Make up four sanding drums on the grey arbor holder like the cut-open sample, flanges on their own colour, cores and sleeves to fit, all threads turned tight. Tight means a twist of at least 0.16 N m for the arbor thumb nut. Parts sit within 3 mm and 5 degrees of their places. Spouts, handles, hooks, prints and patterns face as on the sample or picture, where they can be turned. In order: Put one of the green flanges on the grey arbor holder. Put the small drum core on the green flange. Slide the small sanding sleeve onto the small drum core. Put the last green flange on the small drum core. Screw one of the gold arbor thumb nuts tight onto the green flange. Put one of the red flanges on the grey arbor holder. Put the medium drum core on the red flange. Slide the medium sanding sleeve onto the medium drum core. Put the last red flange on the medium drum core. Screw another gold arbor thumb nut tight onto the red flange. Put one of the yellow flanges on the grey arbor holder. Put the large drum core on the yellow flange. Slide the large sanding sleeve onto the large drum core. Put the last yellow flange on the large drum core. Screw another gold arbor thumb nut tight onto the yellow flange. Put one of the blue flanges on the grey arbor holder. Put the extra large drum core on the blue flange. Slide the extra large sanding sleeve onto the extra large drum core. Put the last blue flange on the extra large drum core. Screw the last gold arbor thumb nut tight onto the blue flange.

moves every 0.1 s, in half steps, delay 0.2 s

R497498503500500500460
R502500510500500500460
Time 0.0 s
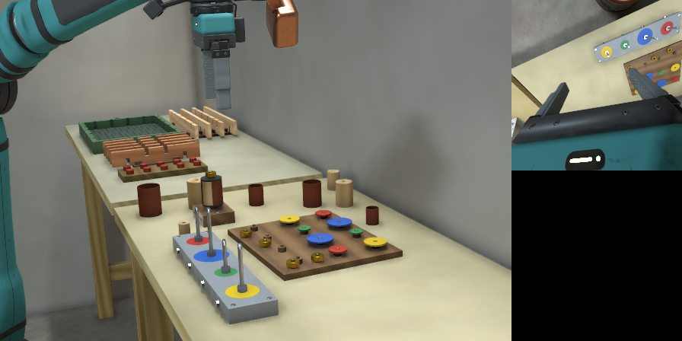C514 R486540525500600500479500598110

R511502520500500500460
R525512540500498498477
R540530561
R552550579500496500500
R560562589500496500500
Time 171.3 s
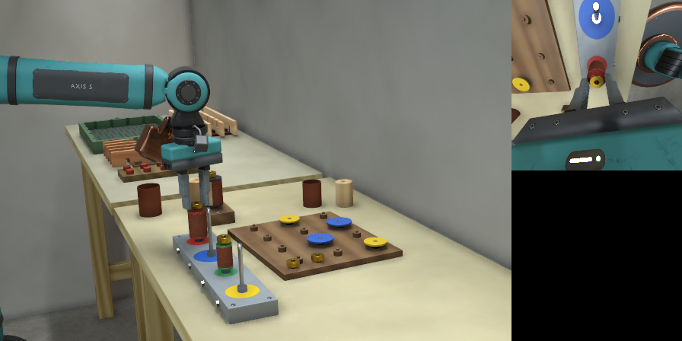C514 R466603604501600500429501430030

R498498498498446500500
R498498500500536500500
R498498500500606500500
R498498500500636500500
R498498500500644500500
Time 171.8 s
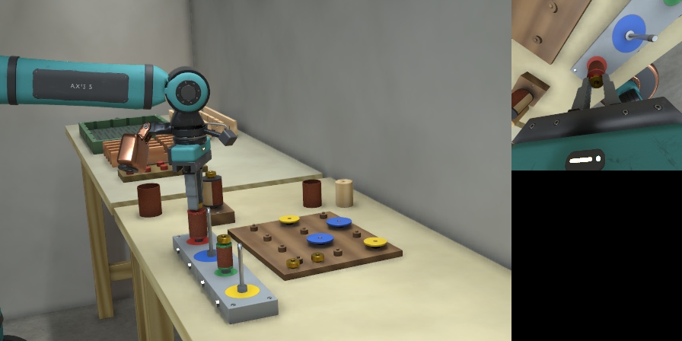C514 R466603604501600500466500406022

R498498500500646500500
R498498500502646500500
R498498500502646500500
R498498500502646500500
R498498500502644500500
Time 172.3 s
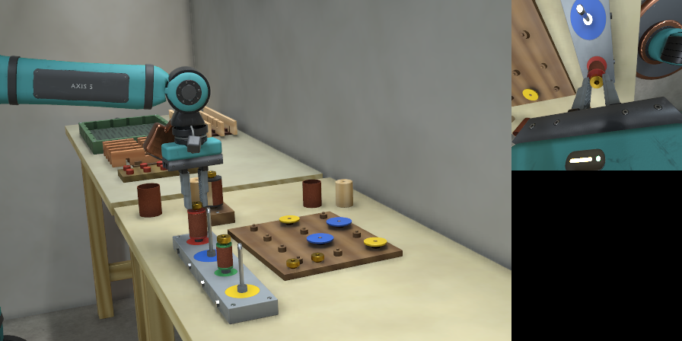C514 R466603604500600500402500481022

R498498500502644500500
R498498500502644500500
R498498500502646500500
R498498500502646500500
R498498500502646500500
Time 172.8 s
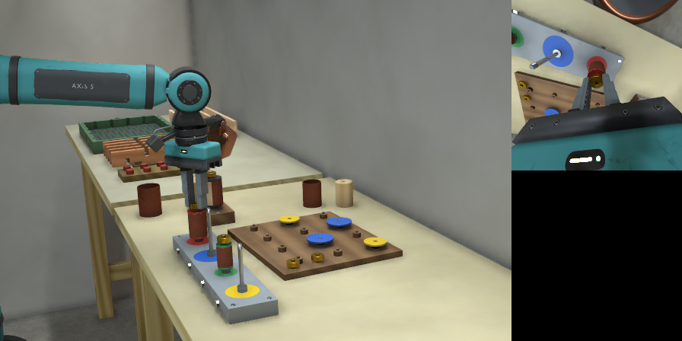C514 R466603604500600499434500575022

R498498500502646498500
R498498500502646498500
R498498500502646498500
R498498500502644498500
R498498500500644498500
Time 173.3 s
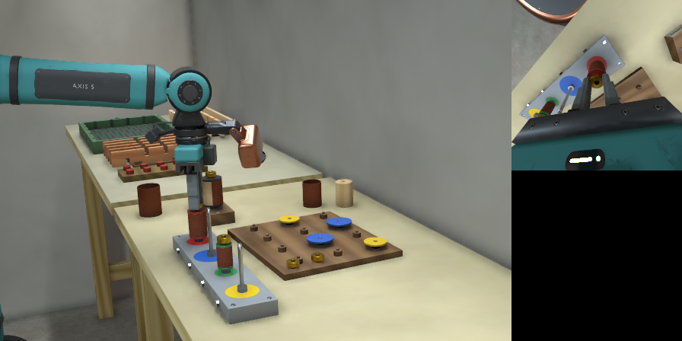C514 R466604604499600500532500595022

R498498500500644498500
R498498500500646498500
R498498500500646498500
R498498500500646498500
R498498500500646498500
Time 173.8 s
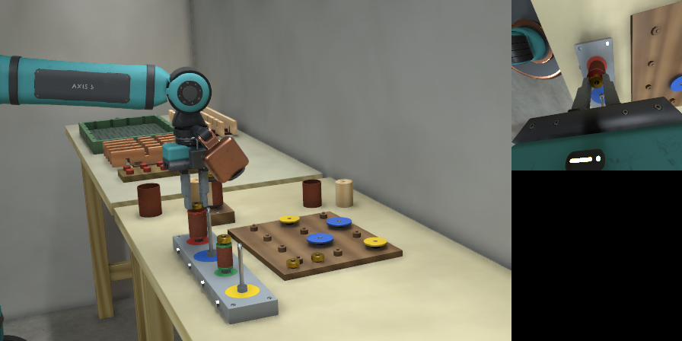C514 R466604603499600500598501520022

R498498500500646498500
R498498500500644498500
R498498500498638500500
R498498500498598500500
R498498500498554500500
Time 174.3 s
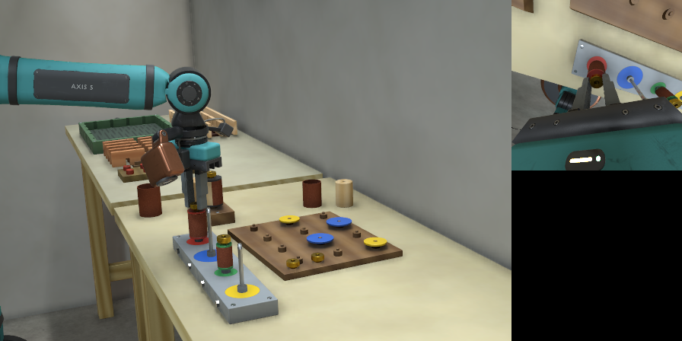C514 R466604604500600501567501425022

hold
hold
hold
hold
R498498500498454498510
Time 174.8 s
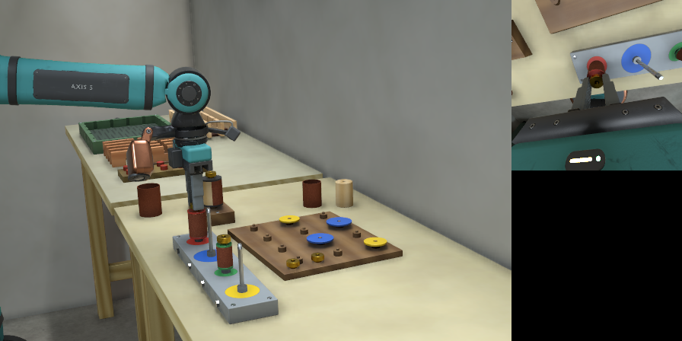C514 R466604604500600501538501408022

R498498500498406498508
R498498500498370498500
R498498500498358500500
R498498500500356500500
R498498500500354500500
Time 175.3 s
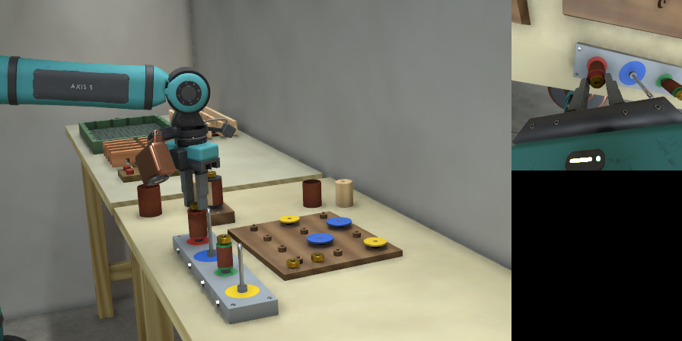C514 R466604604500600500584500446030

R498498498500354500500
R498498498500354498500
R498498498500354498500
R498498500500356498500
R498498500500356500500
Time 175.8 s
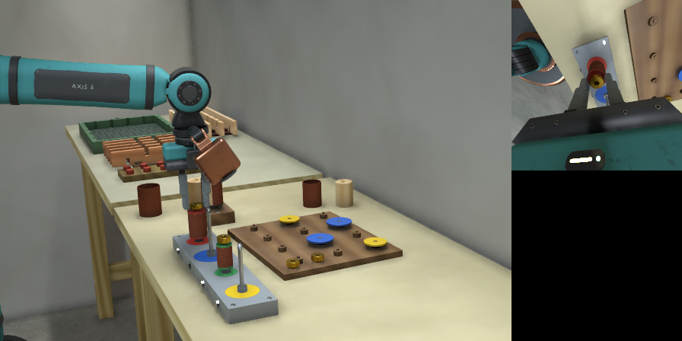C514 R466604604500600500589500546030

R498498500500356500500
R500498498500354500500
R498498498500354500500
R498498498500354500500
R498498500500354500500
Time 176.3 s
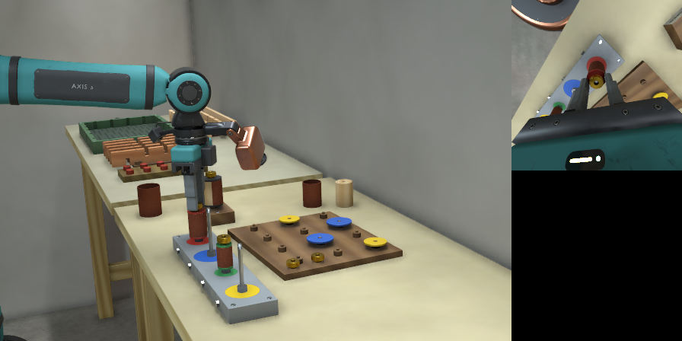C514 R466604604500600500505500600030

R498498500502356500500
R500498500502356500500
R498498498500356500500
R498498498500354500500
R498498498500354500500
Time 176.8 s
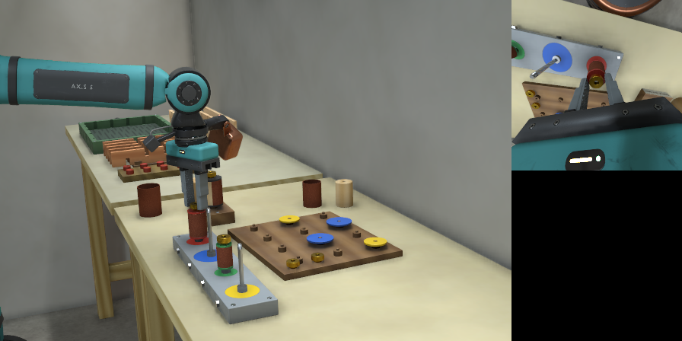C514 R466604604500600500416500555030

R498498500500354500500
R500498500500354500500
R498498500498354500500
R498498500498356500500
R498498500498356500500
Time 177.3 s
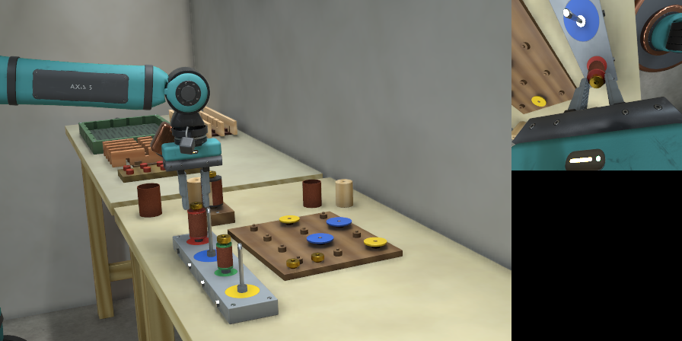C514 R466604604501600500411501455030

R498498500500356500500
R500498498500370500470
R498498498500444500500
R500498500498532500500
R498498500500600500500
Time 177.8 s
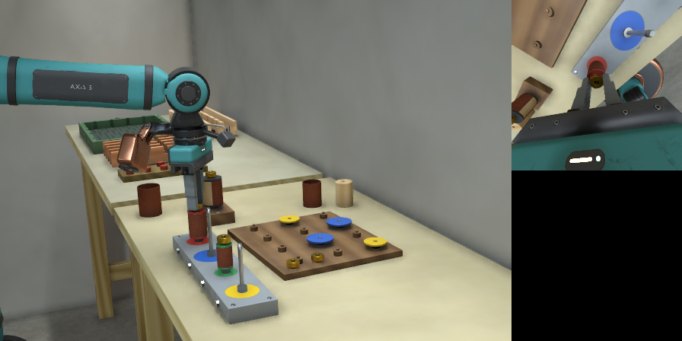C514 R465604604500600500482501402022

R498498500500630500500
R498498500500638500500
R498498500500638502500
R498498500500638502500
R498498500500638500500
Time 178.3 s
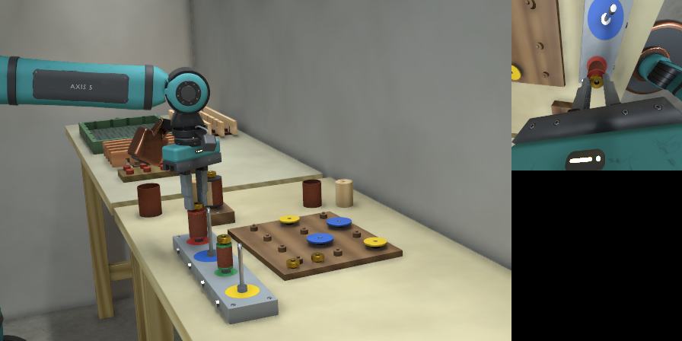C514 R466604604501600500415500447022

R498498500500638500500
R498498500502638500500
R498498500502638500500
R498498500502638500500
R498498500502638500500
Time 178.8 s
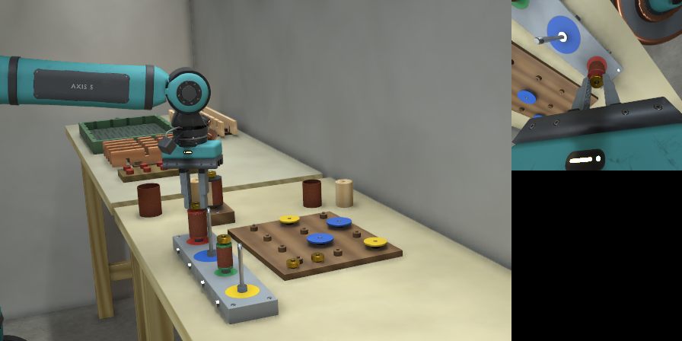C514 R466604604500600499409500542022

R498498500502638500500
R498498500502638500500
R498498500502638500500
R498498500502638498500
R498498500502638498500
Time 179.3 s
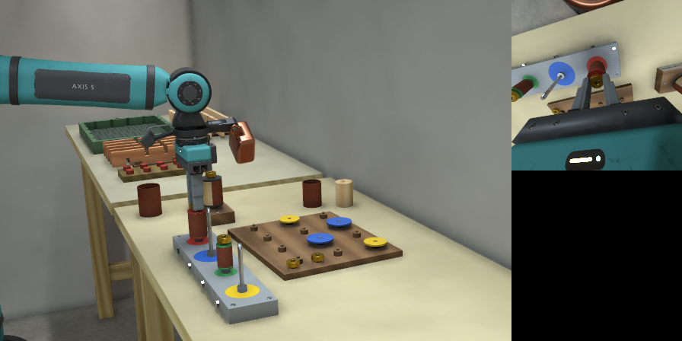C514 R466604604500600499486500599022

R498498500502638498500
R498498500502638498500
R498498500500638498500
R498498500500640498500
R498498500500640498500
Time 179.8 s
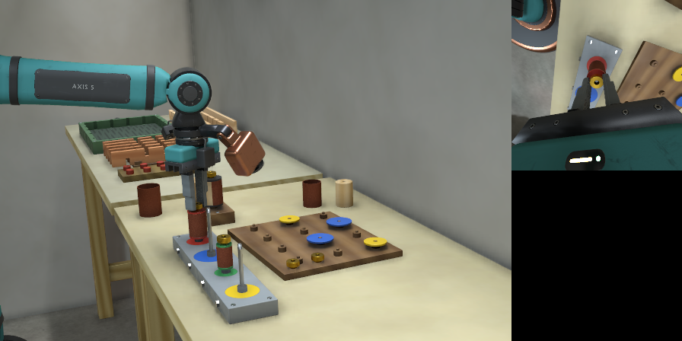C514 R466604603500600500575501567022

R498498500500642498500
R498498500500642498500
R498498500500644500500
R498498500502642500500
R498498500502642500500
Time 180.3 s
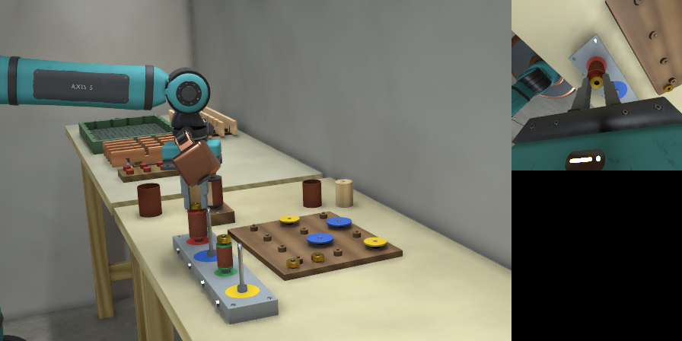C514 R466604604500600500597500476022

R498498498502624500500
R498498498500596502500
R498498500500560502500
R498498500
hold
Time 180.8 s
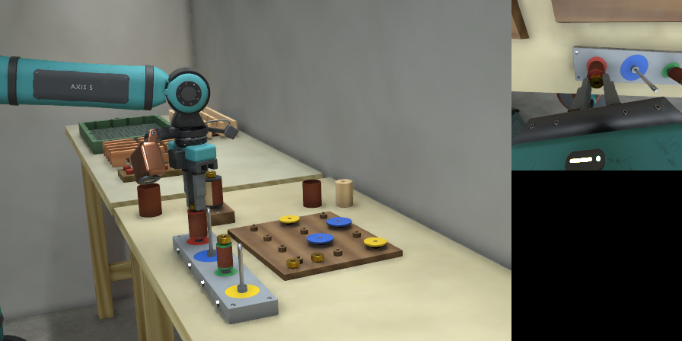C514 R466604604500600500553500415022

hold
hold
R498498500500506500515
hold
hold
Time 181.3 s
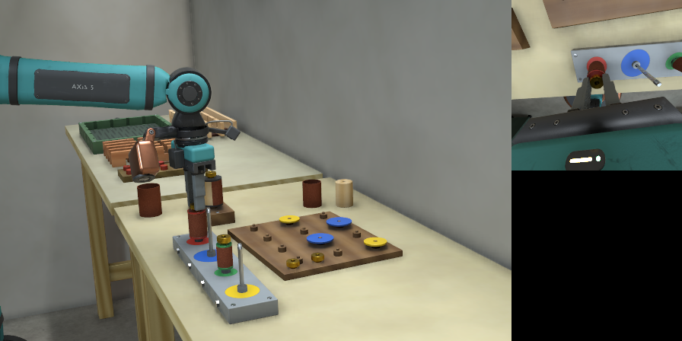C514 R466604604500600500548500412033

hold
hold
hold
R500484502500496500500
R510474508500490500500
R536476525500482500500
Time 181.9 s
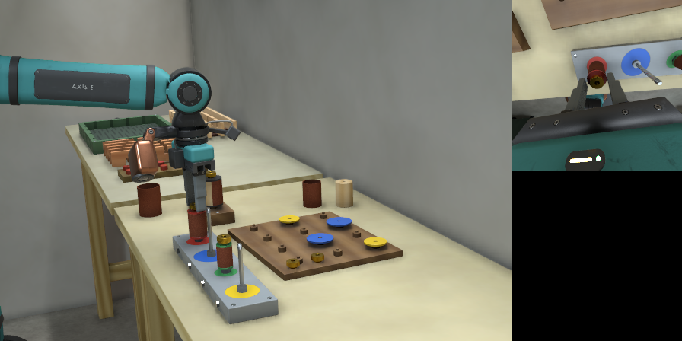C514 R466604604500600500547500412037

R565490545500476500500
R594510564500470500500
R608522575500466500521
R613532578502464498500
R613536580502464498500
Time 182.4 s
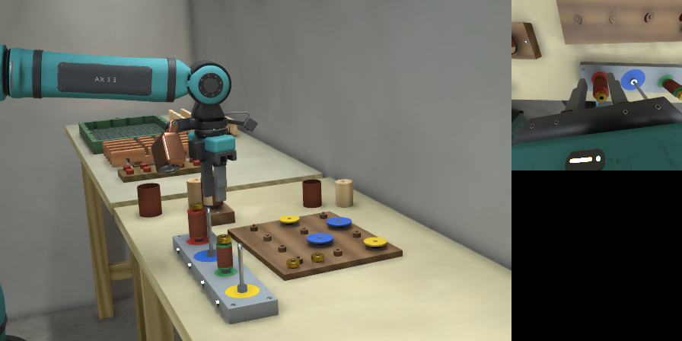C514 R479602613499600499561500421037

R613540580502464498500
R611544578500464500500
R604546572500466500500
R589548563500468500500
R565542545502474498500
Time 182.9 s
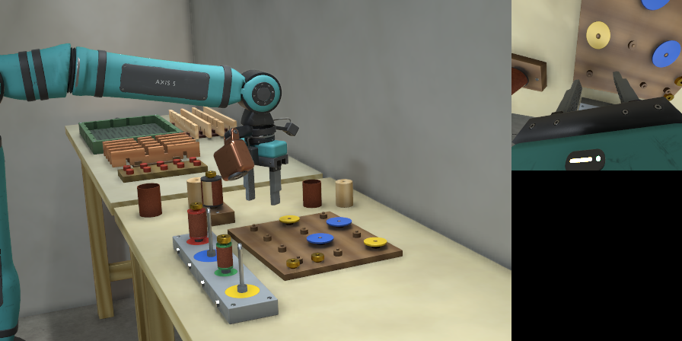C514 R503611629499600499580500439058

R541534528502482498500
R519520512502490498500
hold
hold
hold
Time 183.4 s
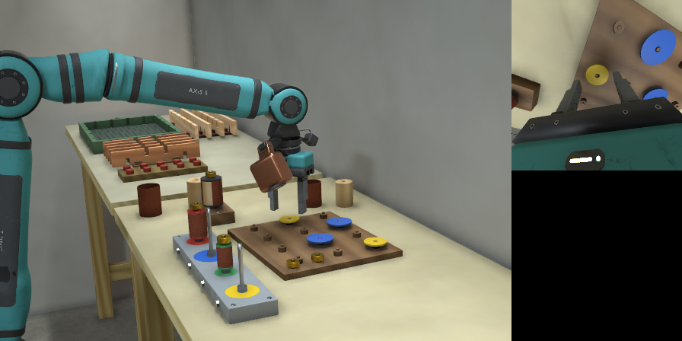C514 R512618636500600500587500450058

R498510498
R498520498
R498528498
R500528500
R500518500
hold
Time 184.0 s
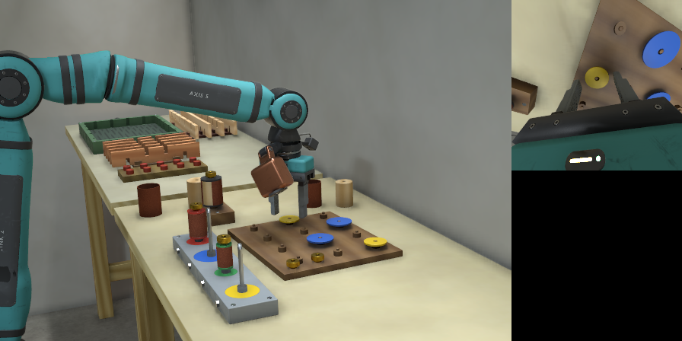C514 R512622636500600500587500450058

hold
R498498498500500500460
R498498498500500500460
R498498498500500500460
hold
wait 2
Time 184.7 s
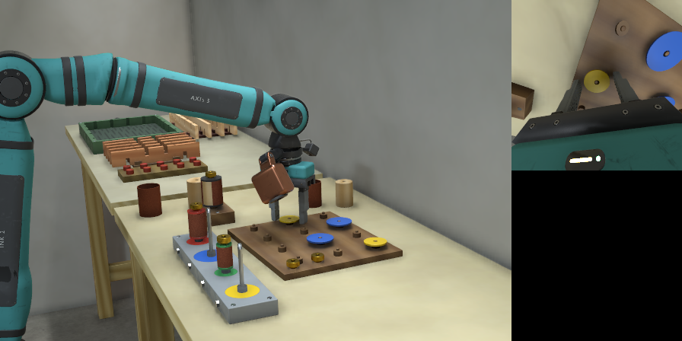C514 R512623636500600500587500450058

R498498500500500500460
R498498500500500500490
R498498500500500500490
R500498498500500500490
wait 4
R498482498500498500500
R496468491500494500500
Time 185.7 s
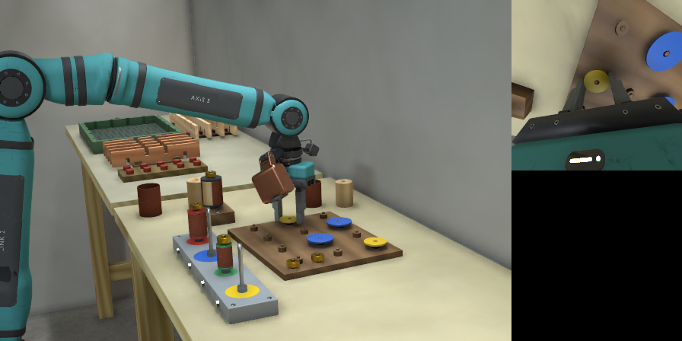C514 R512623636500600500587500450043

R490452461500490500500
R480448429500488500500
R473450395500486500500
R469454378500484500500
R470460369500482500500
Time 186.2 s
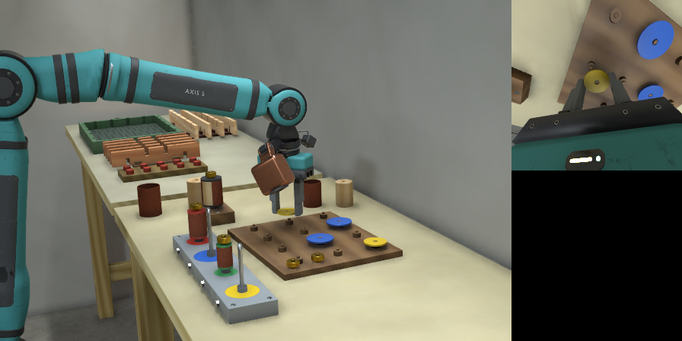C514 R510616626500600500590500456043

R467462368500482500500
R467464366498482500500
R467466366498482498500
R466468364498482498500
R466468364498482500500
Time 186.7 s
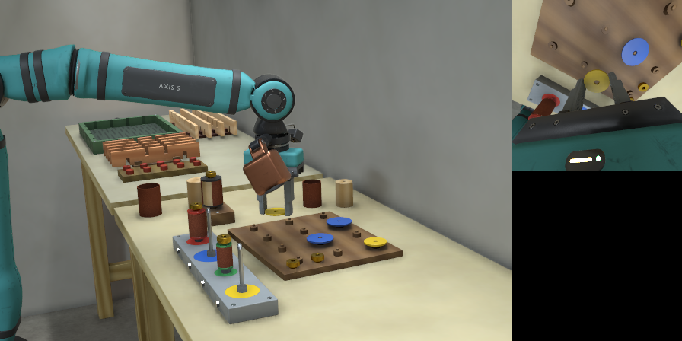C514 R504608599500600501595500468043

R466468364498482500500
R467468366498482500500
R467470366498482500500
R466472364498482500500
R466474364498482498500
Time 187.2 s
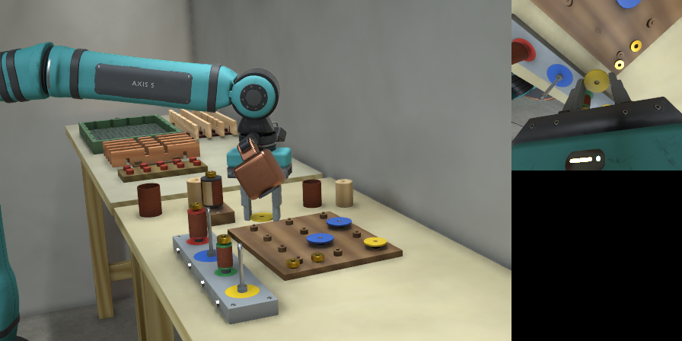C514 R498602572500600501598500481043

R467476366498482498500
R469482374498484500500
R472488387498486500500
R479498414498488500500
R485504442
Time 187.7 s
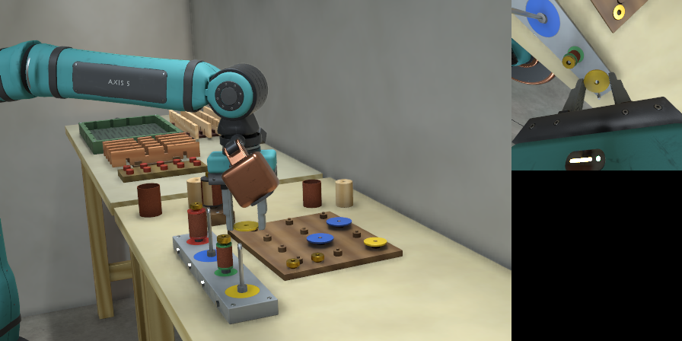C514 R491598545500600501600500493043

R491506469498494500500
hold
hold
hold
hold
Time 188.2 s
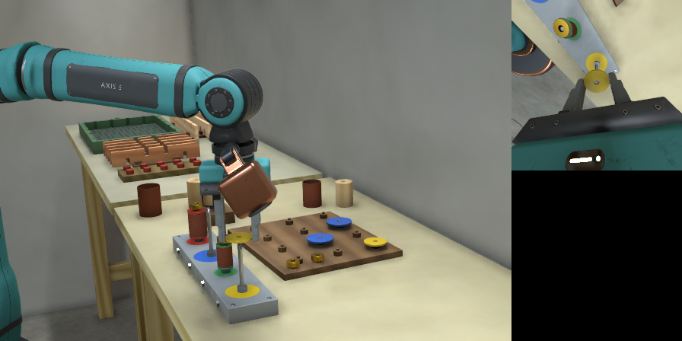C514 R490599537500600500600500497043

hold
hold
R497496503
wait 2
R498504502
R499510504
R499518504
R497526503
R496544501
R498564502
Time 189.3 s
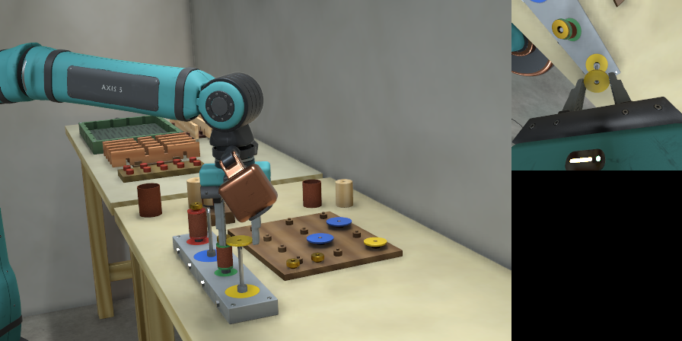C514 R490602538500600500600500497043

R498578502
R498580502
R496566501
R496546501
R498526502
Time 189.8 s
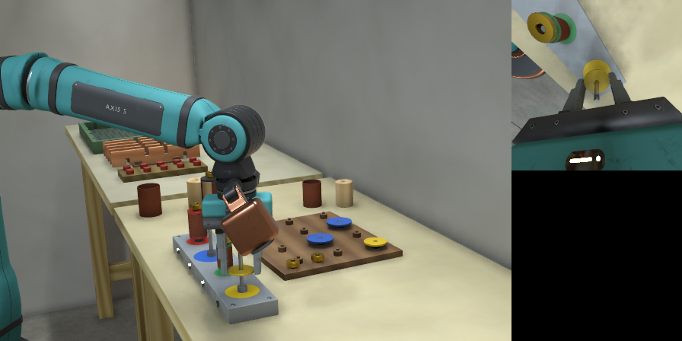C514 R490616538500600500600500497043

R498510502
hold
hold
R498498500500500500515
hold
hold
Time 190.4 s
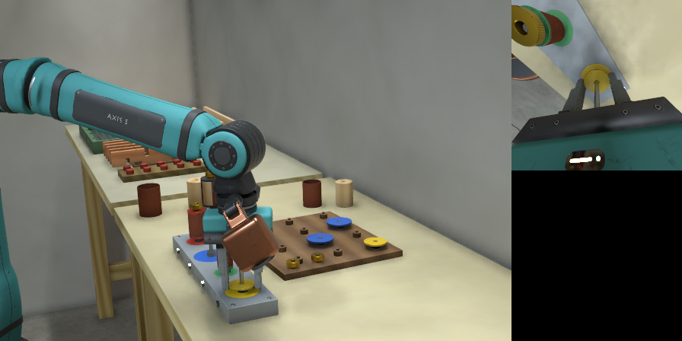C514 R490620538500600500600500497043

hold
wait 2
R497480503
R499458504500498500496
R503430516500496500500
R512414534500494500500
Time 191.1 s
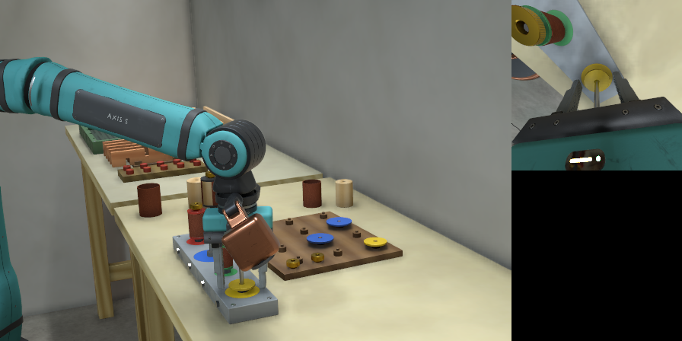C514 R490618538500600500600500497054

R525416568500494498500
R538430598500492498500
R547450623500492500500
R551466632500492500500
R552478638502492500500
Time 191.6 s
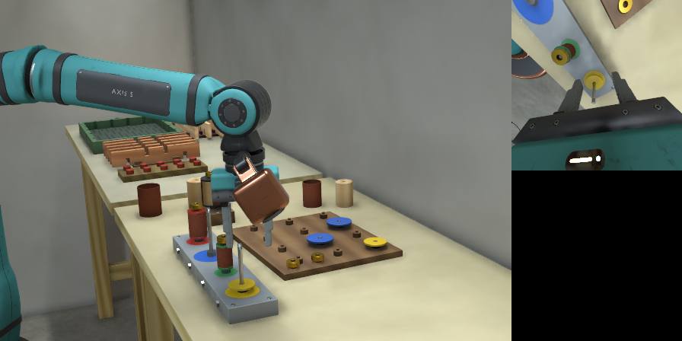C514 R496603552500600499600500502054

R552486638502492500500
R555492640502492500500
R555496640502492500500
R555498640502492500500
R553502640502492500500
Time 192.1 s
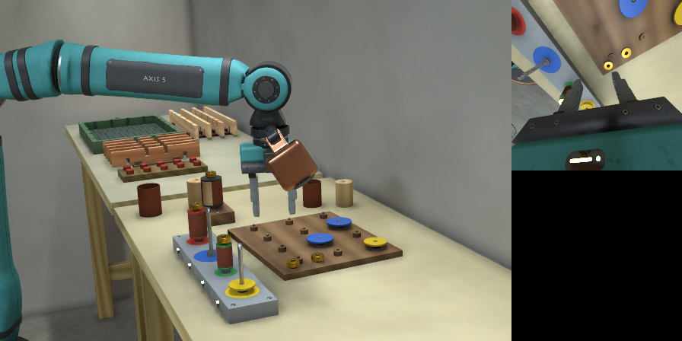C514 R507600580500600499600500508054

R553502640502492500500
R555506640502492500500
R555506640502492500500
R555508640502492500500
R555508640502492500500
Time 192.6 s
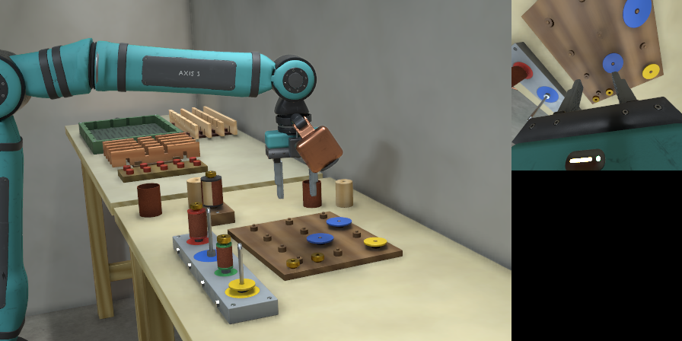C514 R518601608500600500599500513054

R555510640502492500500
R555510640500492500500
R554510638500492500500
R554510638502492500500
R554512636502492500500
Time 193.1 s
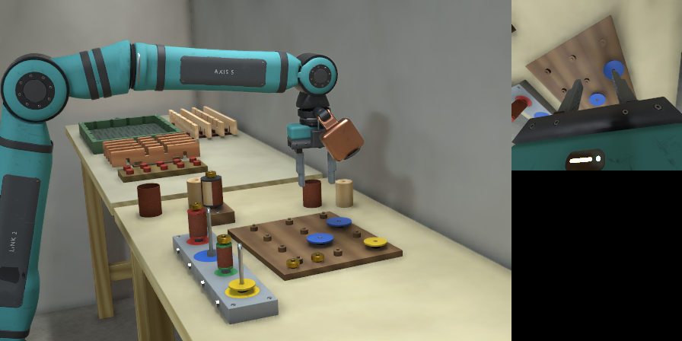C514 R530603637500600499598500519054

R554514636502492500500
R554516636502492500500
R550518626502492500500
R545518613502492500500
R533518587
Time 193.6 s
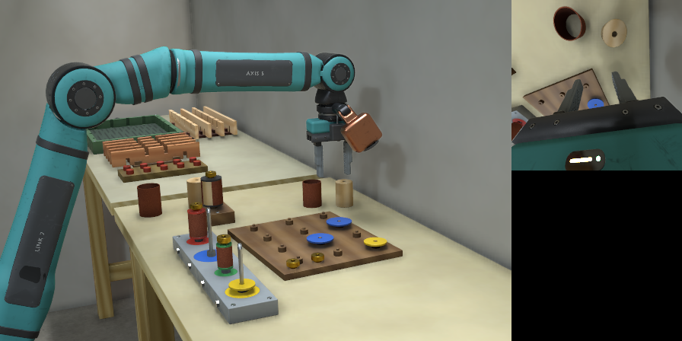C514 R541606665500600499597500525054

R523518560502496500500
R511512532
hold
hold
hold
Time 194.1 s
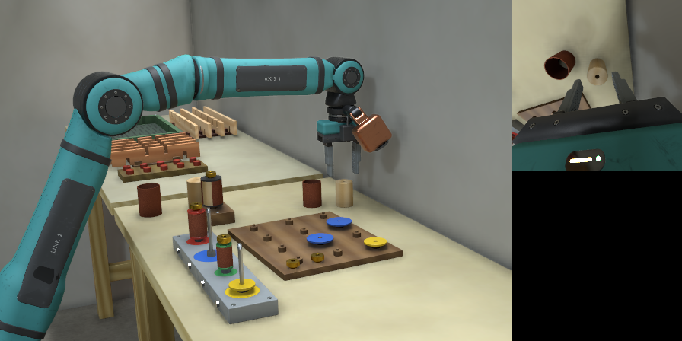C514 R546609678500600500596500528054

hold
hold
R499498494
hold
R501498494
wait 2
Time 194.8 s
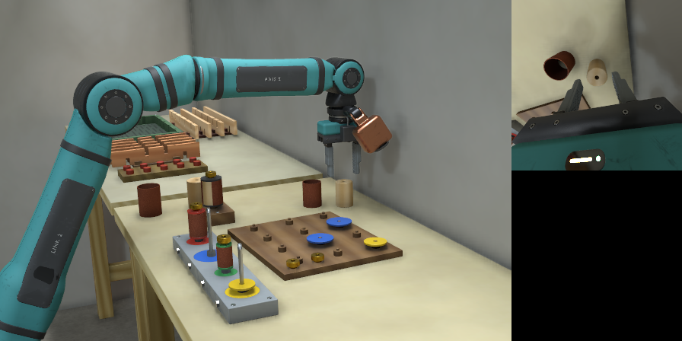C514 R546610678500600500596500528054

hold
R497506497
R497516497
R497532497
R497542497
R498540498
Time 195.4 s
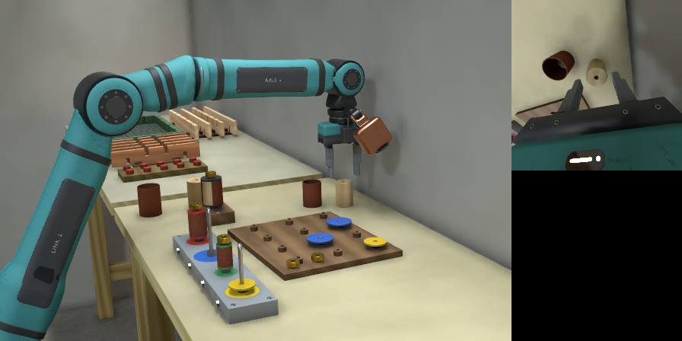C514 R546612678500600500596500528054

R498530498
R498516498
hold
hold
R500498498500500500460
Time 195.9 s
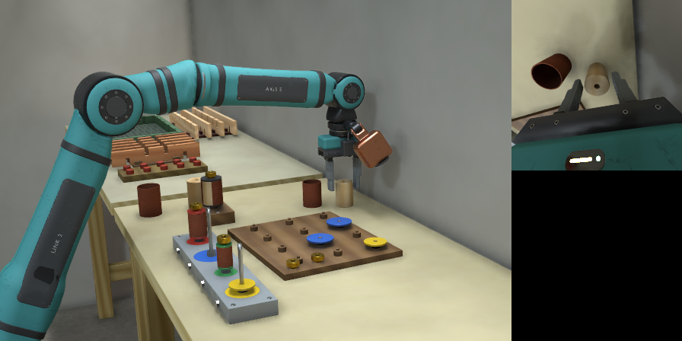C514 R546619678500600500596500528054

R500496498500500500460
R500496498500500500460
R498498498500500500490
R497498497500500500490
R498498498500500500490
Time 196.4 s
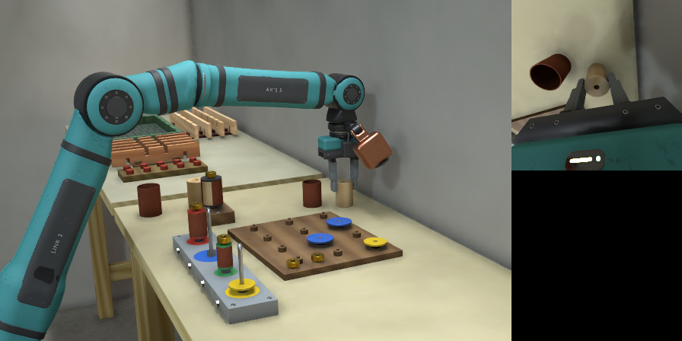C514 R546619678500600500596500528039

hold
R500496498
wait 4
R497482495500498498500
R493466487500496498500
R480454457500494500500
R469452423500492500500
R456454393500490500500
